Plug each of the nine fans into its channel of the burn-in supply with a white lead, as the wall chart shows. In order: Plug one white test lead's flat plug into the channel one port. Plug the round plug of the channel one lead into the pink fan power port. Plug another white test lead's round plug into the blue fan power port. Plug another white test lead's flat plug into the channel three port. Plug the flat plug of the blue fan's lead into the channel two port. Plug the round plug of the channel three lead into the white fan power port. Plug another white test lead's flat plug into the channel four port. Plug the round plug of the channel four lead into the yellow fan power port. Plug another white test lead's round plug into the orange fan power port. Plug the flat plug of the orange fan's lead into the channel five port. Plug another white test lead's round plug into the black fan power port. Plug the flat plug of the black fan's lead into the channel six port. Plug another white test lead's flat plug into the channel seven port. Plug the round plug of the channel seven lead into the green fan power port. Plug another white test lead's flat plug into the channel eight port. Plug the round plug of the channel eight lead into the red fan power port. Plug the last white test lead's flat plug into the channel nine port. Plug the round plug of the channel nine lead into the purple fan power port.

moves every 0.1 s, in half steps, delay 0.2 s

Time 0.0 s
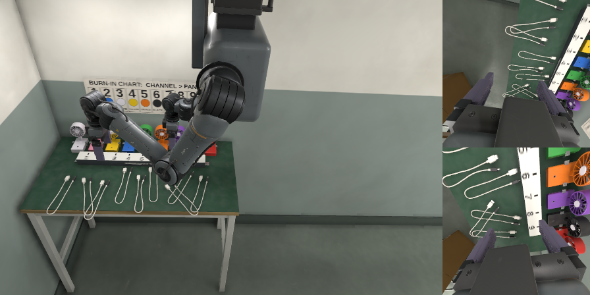C540 R457738545500600500498500600094e528680581 L398706486500600500499500600094e470682442

hold
B500500498
B500501492
B499501484
B498502475
B498502467
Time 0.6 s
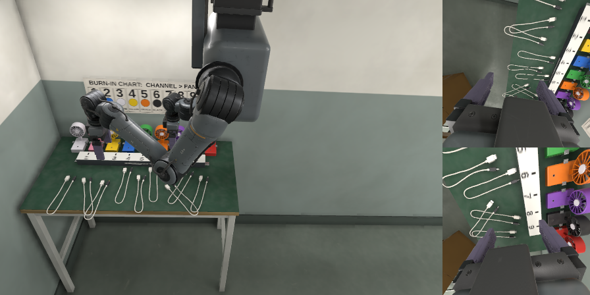C540 R458738546500600500500500600094e529680581 L397706488500600500500500600094e469682442

B498503460
B497503454
B497504447
B497504441
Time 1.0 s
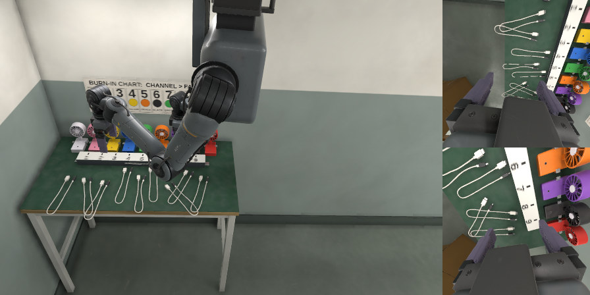C540 R466738550500600500511500599094e539680578 L399706500500600500511500599094e466682446

B496504436
B496505431
B496506427
B496506424
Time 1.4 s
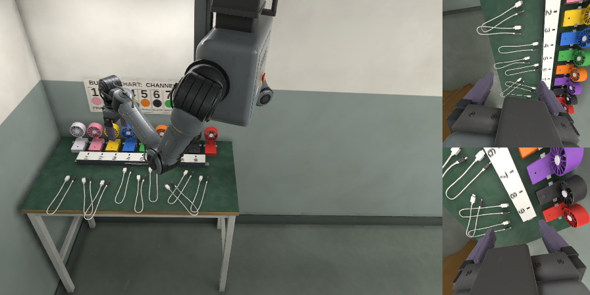C540 R480738556500600500530500595094e557680570 L405706519500600500530500595094e461682453

B495505422
B495505421
B496506420
B496506420
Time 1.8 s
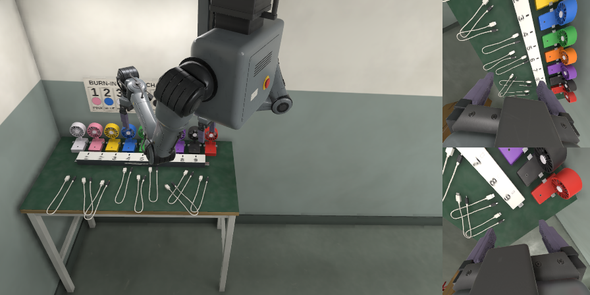C540 R500738559500600500552500586094e577680555 L418706541500600500552500586094e456682464

B495506421
B495506422
B496505425
B496505429
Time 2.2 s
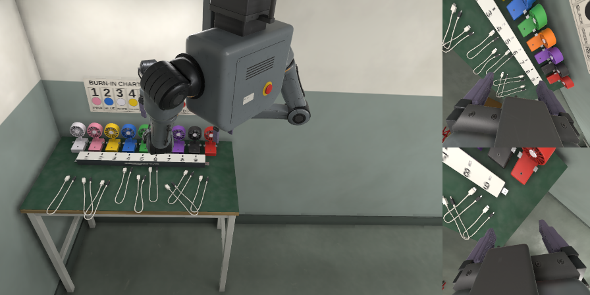C540 R520738558500600500571500570094e594680534 L436706560500600500571500570094e454682476

B496505433
B497505438
B497504443
B497503449
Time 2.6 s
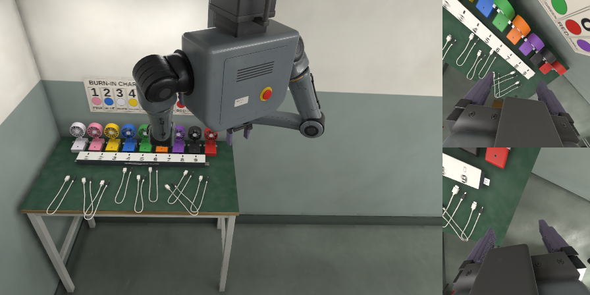C540 R537738552500600500585500553094e604680512 L456706573500600500585500553094e455682487

B497503456
B498503463
B498502471
B499501479
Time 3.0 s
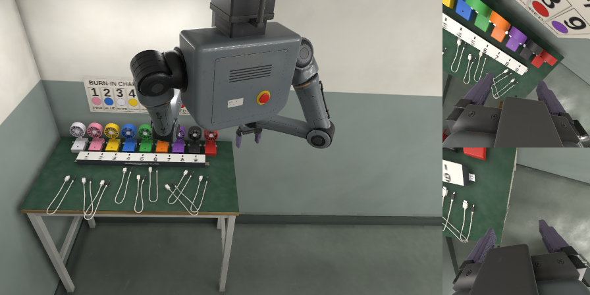C540 R548738546500600500592500540094e608680496 L471706579500600500592500539094e457682495

B499501486
hold
hold
hold
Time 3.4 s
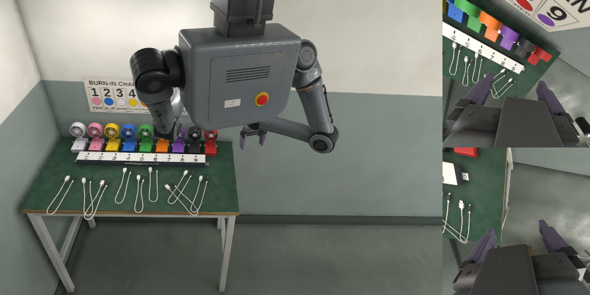C540 R552738544500600500594500534094e609680488 L477706581500600500594500534094e458682498

hold
hold
L480502507500494500460
L458502514500486498460
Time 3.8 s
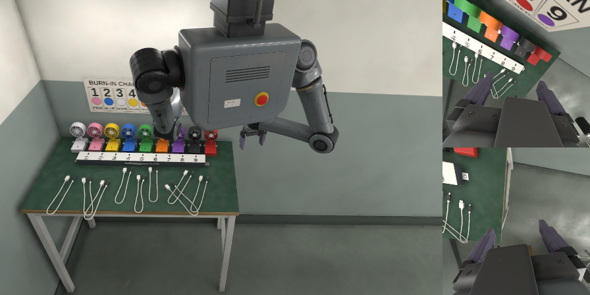C540 R551738544500600500594500534094e609680488 L477706581500600500594500534094e458682498

L435504520500480498460
L419506521502474498500
L409504519502472496500
L407504516502472496500
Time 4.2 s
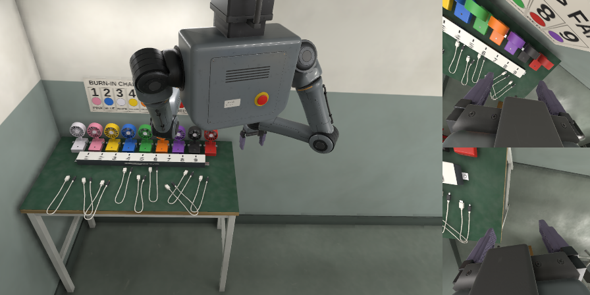C540 R552738544500600500594500534094e609680488 L466707584501600500589499545094e456681499

L408504511502470498460
L410504505500470498460
L410502501502472496465
L410502499502472496500
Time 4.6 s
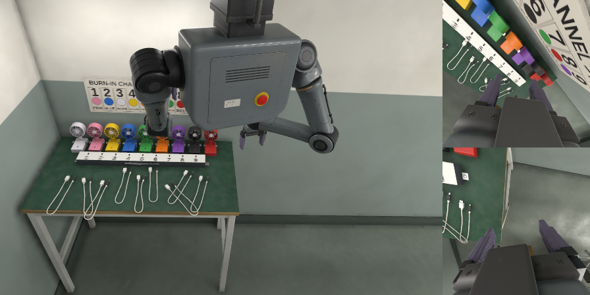C540 R551738544500600500594500534094e609680488 L445708587504600502576496564055e450681501

L410502495502470496500
L410502495502470496500
L410502495502472496500
L410502495504470496500
